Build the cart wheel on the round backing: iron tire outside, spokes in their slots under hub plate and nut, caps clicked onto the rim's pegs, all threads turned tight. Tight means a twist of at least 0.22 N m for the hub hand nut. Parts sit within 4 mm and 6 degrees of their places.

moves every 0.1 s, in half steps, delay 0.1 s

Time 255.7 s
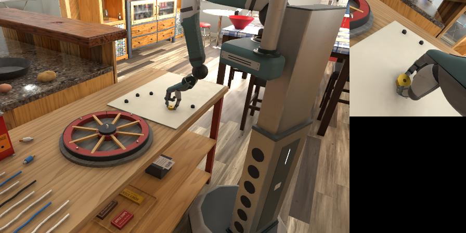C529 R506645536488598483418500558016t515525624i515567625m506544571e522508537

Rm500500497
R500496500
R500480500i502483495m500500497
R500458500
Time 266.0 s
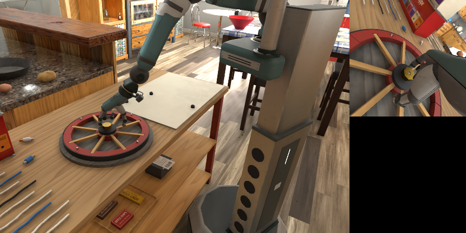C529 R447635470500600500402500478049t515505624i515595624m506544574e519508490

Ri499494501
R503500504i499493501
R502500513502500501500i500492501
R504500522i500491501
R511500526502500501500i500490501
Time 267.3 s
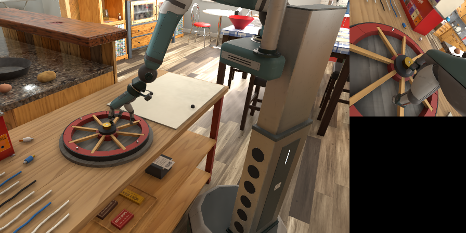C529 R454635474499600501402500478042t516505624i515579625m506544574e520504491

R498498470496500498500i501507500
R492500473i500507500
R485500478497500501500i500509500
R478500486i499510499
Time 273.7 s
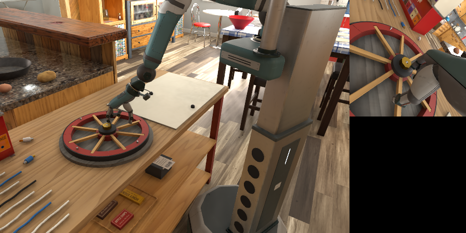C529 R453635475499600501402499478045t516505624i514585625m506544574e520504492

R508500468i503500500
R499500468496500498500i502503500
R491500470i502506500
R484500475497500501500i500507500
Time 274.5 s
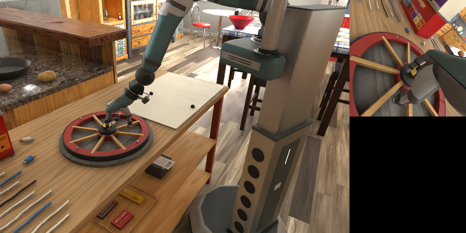C529 R452635466500600498403500478044t515505624i518584626m506544574e520506488

R478500520
R485500524503502499500i497503499
R491500520i497499500
Ri496496500
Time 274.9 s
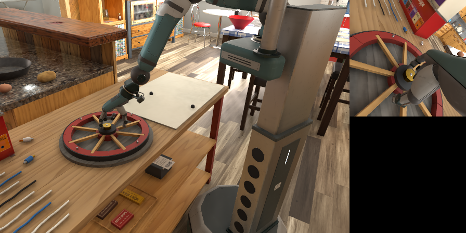C529 R447635468500600500403500478049t516505624i517595625m506544574e519508489

Ri498494501
Ri499494501
Ri500493501
R502500513502500501500i500492501
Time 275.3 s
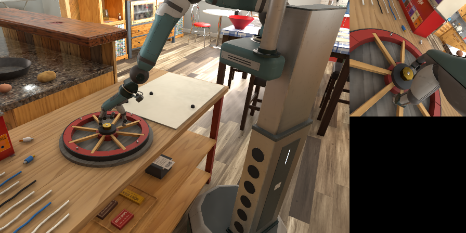C529 R446635470500600500402500478049t515505624i514594625m506544574e519508490

R506500523i501491500
R512500525504500502500i501490500
R517500523
R524500515i501489501
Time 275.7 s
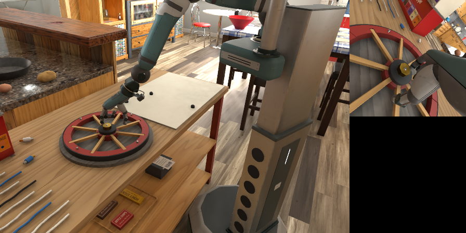C529 R447635474499600501402499478048t516505624i513592624m506544574e519507492

R527498508i502490501
R529498497i503491501
R525500488498498499500
R519500481i502499500
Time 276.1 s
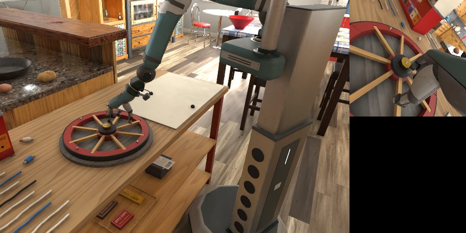C529 R452635475499600501402499478043t516505624i515581625m506544574e519504493

R515500476496500498500i501503500
R506500472i501505500
R501500473496500498500i500506500
R493498476i500507500
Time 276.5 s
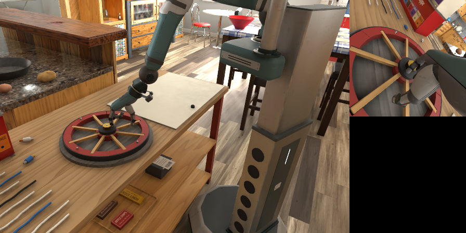C529 R455635470500600499402500478042t515505624i516581625m506544574e520504490

R485500478i500509500
R476500480497500501500i499510500
R473500487i499512500
R473500499500500500500i498509499
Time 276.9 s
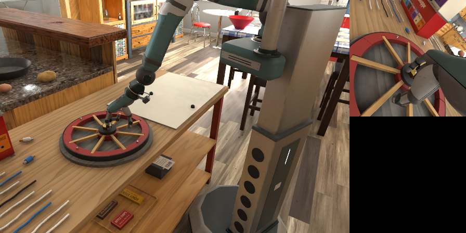C529 R452635466500600498402500478045t515505624i517586626m506544574e520505488

R471498512502500501500i498508499
R477498522i498504499
R484500525504500502500i498500499
R490500518502500501500i499497500
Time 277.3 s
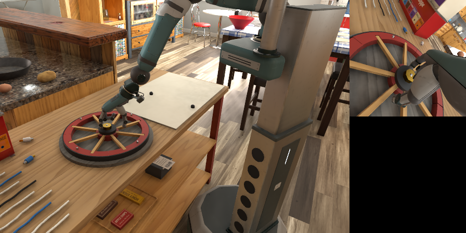C529 R447635468500600499402500478049t516505624i515595625m506544574e519508489

Ri499496500
Ri500496501
Ri500495501
Ri500495501
R491500500i501494500
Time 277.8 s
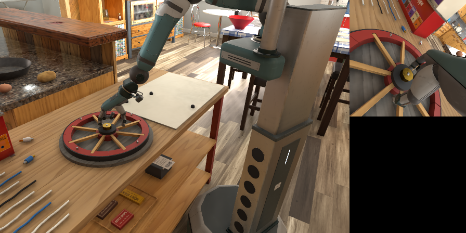C529 R446635469499600500402499478048t516505624i514593625m506544574e519508490

R480500498i501493500
R474498497
R473498495502498501500t499507500i500493500
R485500494510486503500t500512500i500494500
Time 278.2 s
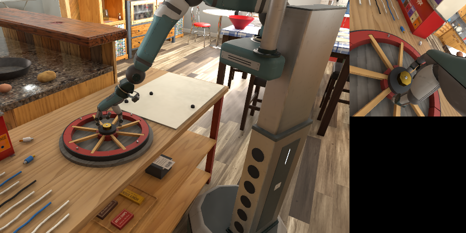C529 R442635469500600500402500478045t516505624i515586625m506544574e519510490

R496500495518474505500i500494500
R500498496521468507500t500504500i500495500
R502498496520470509500t500502500i500496500
R503500499512482507500
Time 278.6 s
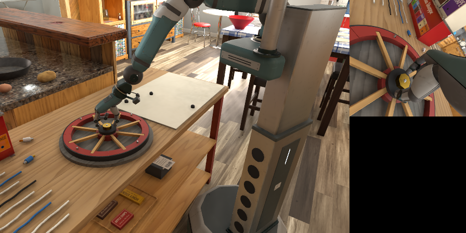C529 R441635468495599512408500460031t515515624i515578625m506544574e519511489

Rt501508499i501491499m500500498
R500500500t500503500i500496500m500500501
Rt501509499i501490499m500500498
Rt499502501i499497501m500500501
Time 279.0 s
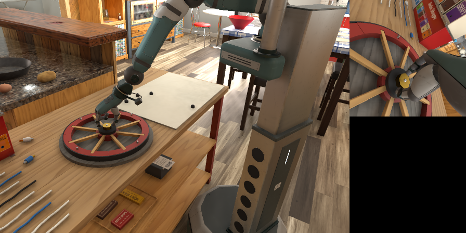C529 R441635468492599515410499456023t516520624i516572625m506543574e519511489

Rt499502501
Rt499502501i499503501
Rt500504500
Rt500505500
Rt500502499i500495499
Rt501510497i502487497m500500499
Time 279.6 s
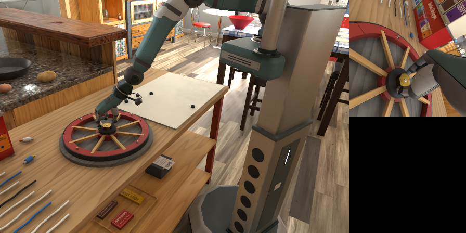C529 R441635468492599515410499456018t515525625i515572626m506543574e519511489

Rt502518495i503479495m500500497
Rt502523493i503477493
Rm500500497
Rm500500497
Rm500500497
Rm500500497
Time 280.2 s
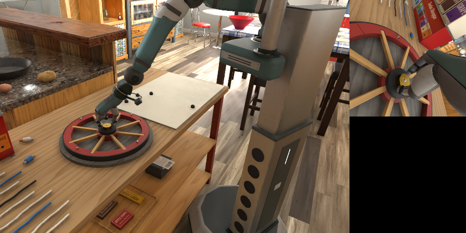C529 R441635468492599515410499456015t515526624i515568625m506544570e519511489

hold
R500498500498502499500m500500497
R499498502493512496500
R498498504485524494500m500500497
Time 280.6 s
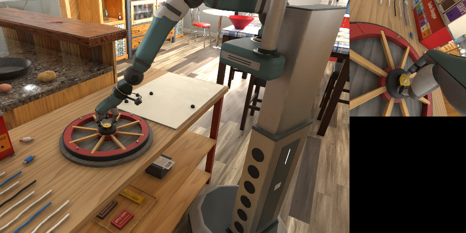C529 R441635468493599514410500457015t515526624i515568625m506544566e519511489

R500498504481530494500
R500498504479530493500
R499498506479530493500m500501499
R499498506478530495500
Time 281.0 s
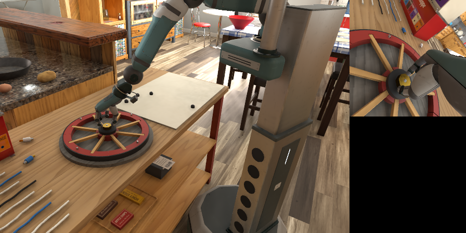C529 R441635468499600501403500477015t514526624i515568625m506544564e518511490

R500498504479532498500
R502498505478530499500
R502500505479528500500
R502500505482526499500
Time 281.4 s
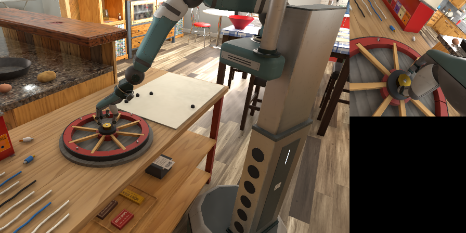C529 R441635469499599485400499499015t513526624i515568625m506545563e518511491

R500498504487518500500
R500500504493510501500t505522493
hold
hold
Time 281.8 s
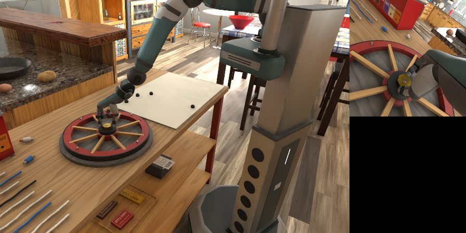C529 R441635469497597477400500510015t513526624i515568625m506545563e518511492

R501500503493510501500
R503500504485518503500
R502500505480522503500
R502500505480524503500t506522493i503479493
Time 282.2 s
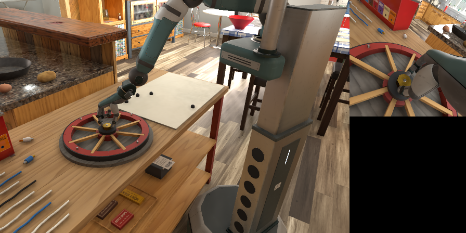C529 R441635469494595471402499518015t513526624i515568625m506545563e518511492

R503500506479522505500
R503500506480522507500
R503500504480520507500
R503500504481518506500
